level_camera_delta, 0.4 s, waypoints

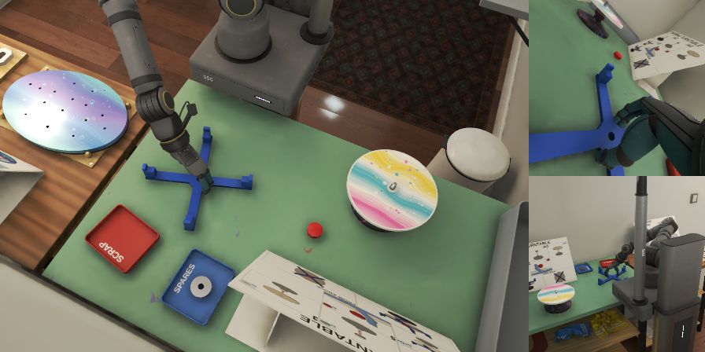R -130 839 441, 0 100 0, 64 0 -77, 47, tips 12 7 104, 17 66 105, 4 68 105. Base. Camera 851, 3 88 47, 100 -3 0

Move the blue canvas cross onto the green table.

R500501500500500500523t501494500i500517500m500516500 B500500500
